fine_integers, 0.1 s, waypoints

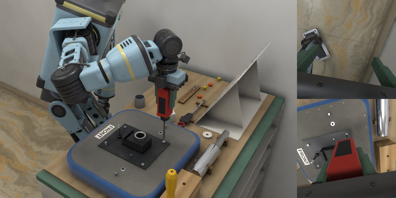R 392 -498 1090, -1 0 -100, 87 -50 -1, 42. L -24 279 341, -4 9 -100, 50 87 6, 110. Base. Camera 399 -1354 1648, -6 84 -54, 100 7 0
39230,-49834,108977,-27151,-15741,111,4177,-2398,27923,34051,-7908,-29721,-1171,11000,0,0,0

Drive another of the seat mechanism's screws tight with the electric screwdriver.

39172,-49899,107571,-27087,-15858,114,3216,-2412,27939,34047,-7997,-29797,-1238,11000,-26,10,0
